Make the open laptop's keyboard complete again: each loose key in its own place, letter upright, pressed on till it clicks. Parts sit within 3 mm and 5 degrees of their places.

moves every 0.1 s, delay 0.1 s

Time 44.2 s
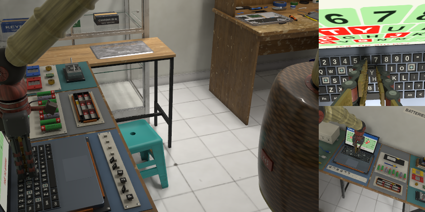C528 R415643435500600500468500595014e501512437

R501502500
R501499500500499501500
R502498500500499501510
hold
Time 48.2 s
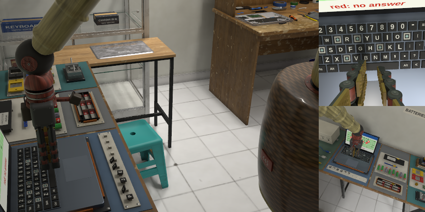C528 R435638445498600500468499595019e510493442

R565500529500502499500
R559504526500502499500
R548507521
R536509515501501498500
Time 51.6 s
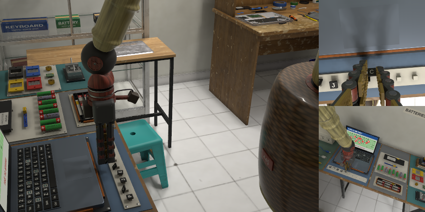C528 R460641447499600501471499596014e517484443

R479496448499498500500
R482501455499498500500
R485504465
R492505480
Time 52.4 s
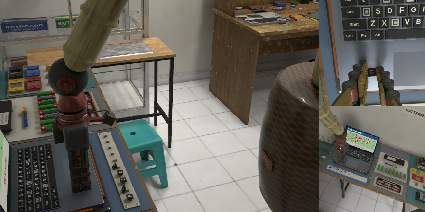C528 R451643425499600500467499595014e514489431

R503505502
hold
R502504501500500499510
R501503501500500500505
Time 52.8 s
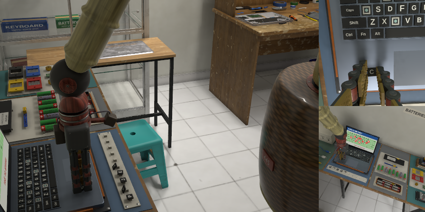C528 R451644425499600500467500594015e513490431

hold
hold
hold
hold
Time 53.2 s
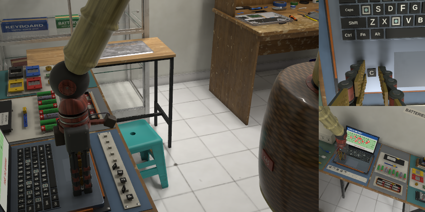C528 R451645425499600500467500594020e513491431

hold
R502498501
R502497501
hold
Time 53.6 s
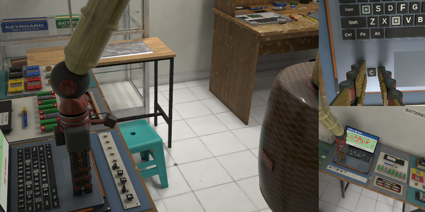C528 R451645425499600500467500595020e513490431

hold
hold
R501498500500499500500
R501498500500498500500
R501500500500498500500
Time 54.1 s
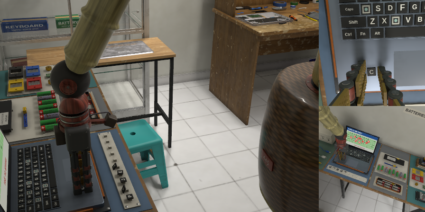C528 R451645425499600500466499594020e513490431

R501501501
hold
R501500501500500500489
hold
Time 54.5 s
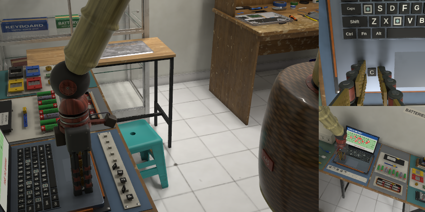C528 R451645425499600500465500594020e513491431

hold
hold
hold
hold
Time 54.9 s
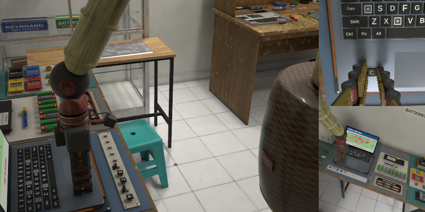C528 R451645425500600500465500594015e513491431

hold
R501499501500500500494
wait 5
R495492502
R485486503
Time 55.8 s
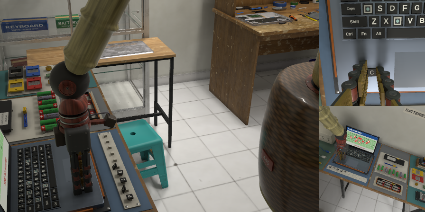C528 R451645425500600500465500594015e513491431

R469483505
R458487506500501500500
R455494506500502501500
R461501506500502501500
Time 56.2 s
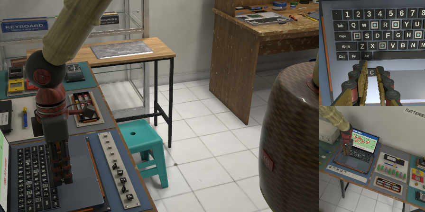C528 R434640427500600500467500594015e509496432

R476505505
R490505502
R499502501
hold
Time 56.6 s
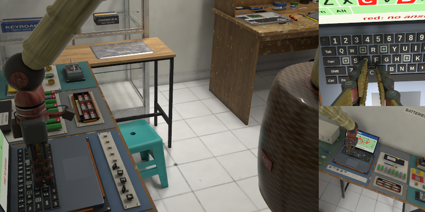C528 R427643429499600500467500595015e506501433

R501498500
hold
hold
hold
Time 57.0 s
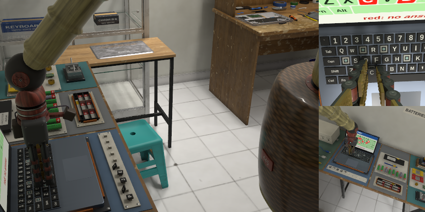C528 R427643428499600500467499595015e506502433

R501500500
R501501500
R501502500
R500502500
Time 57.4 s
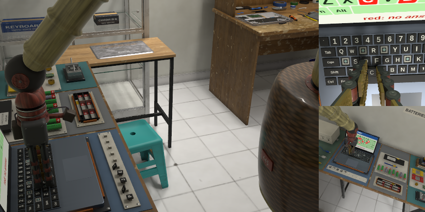C528 R427644428499600500467499595015e505502433

hold
R501499500500501500510
hold
hold
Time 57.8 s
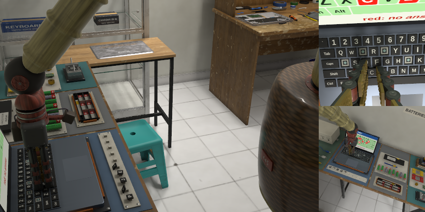C528 R427644428499600500468499595015e505503433

hold
hold
R501499500500500500492
hold
hold
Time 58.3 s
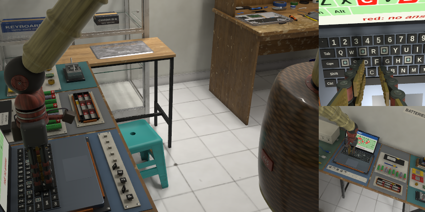C528 R427644428500600500468500595025e505503433

hold
hold
hold
R501498501
hold
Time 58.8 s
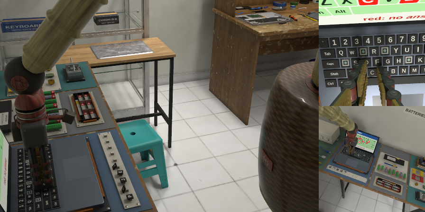C528 R427644428500600500468500595017e505503433

hold
hold
R501497500
R501496500500500500483
R502496501
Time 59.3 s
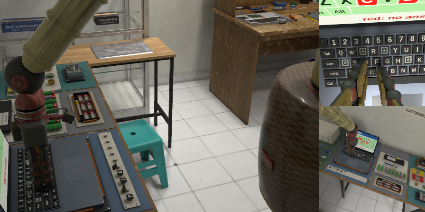C528 R427644428500600500468499595017e505503433

R502497501
hold
hold
hold
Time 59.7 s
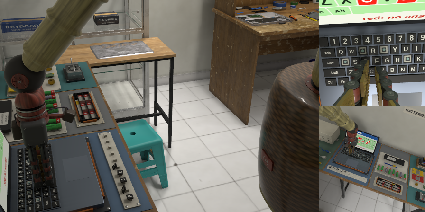C528 R427643428500600500468499595002e505503433

hold
hold
hold
hold
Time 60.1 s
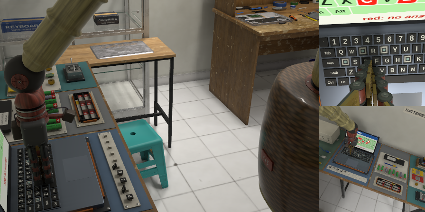C528 R427643428500600500468499595000e505503433

hold
R501500501
R501502501
R502504500
R503506500
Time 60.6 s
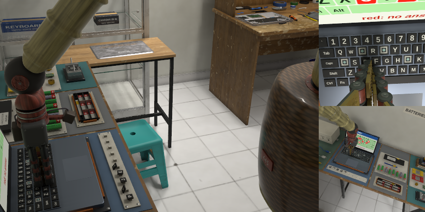C528 R427645428500600500468499595000e505504433

R504506500
R504508500
R504509500
hold
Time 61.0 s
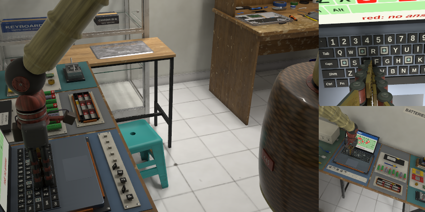C528 R427645428500600500468499595000e505504433

hold
R503501500500500501519
R503493501
R509487505
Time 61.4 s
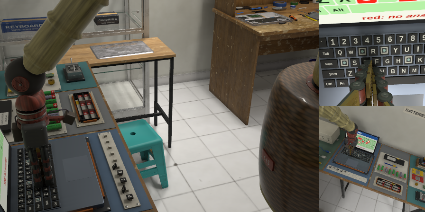C528 R427645428500600501468499595000e505503433

R519481511
R540482521
R555486529
R563493534500501499500
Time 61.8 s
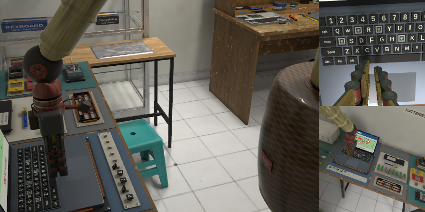C528 R439639435498600500468499595012e510494436

R563499534
R554506529500502499500
R542510522
R525511513
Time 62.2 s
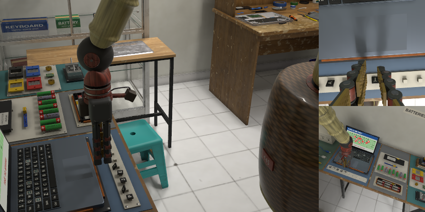C528 R465640449498600500470500595019e520481445

R511509506
R503504501
hold
hold
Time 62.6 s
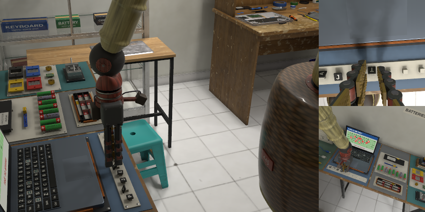C528 R467643450499600500470500595019e520483446

R502498500
R502499500
R501503500
R501506500
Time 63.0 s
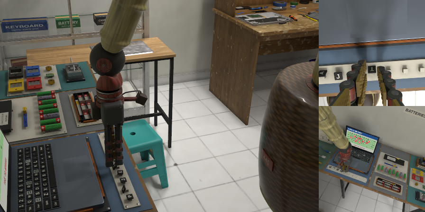C528 R468644450499600500470499595019e519483446

R501507500
R501505500
R502502500
hold
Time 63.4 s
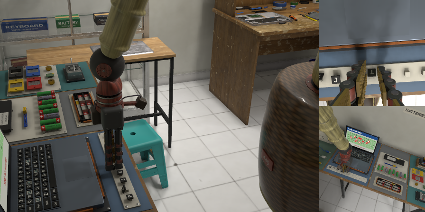C528 R468647450499600500470499595019e518485446

hold
R501498500500500500490
R501499500
hold
hold
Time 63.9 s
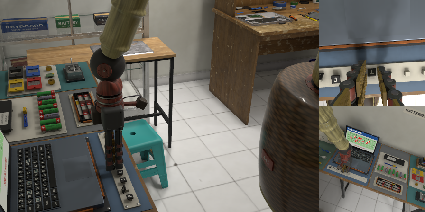C528 R468647451499600500470499595019e518485446

hold
hold
hold
R501498499500500500494
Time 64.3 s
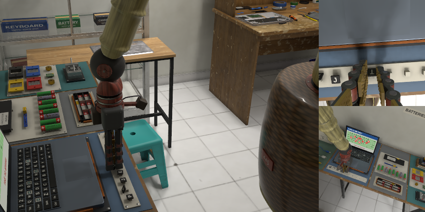C528 R468647451499600500470499595015e518485446

hold
R501498500
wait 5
R500495499500500500504
R499491496500501500500
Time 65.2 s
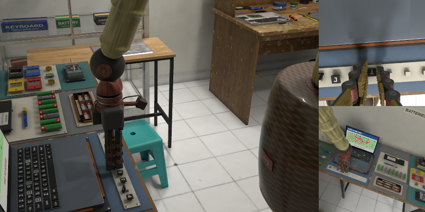C528 R468646450499600500470500595014e518485446

R494487490500507500500
R489486483500516500500
R484487477500530500500
R482490473500542500500
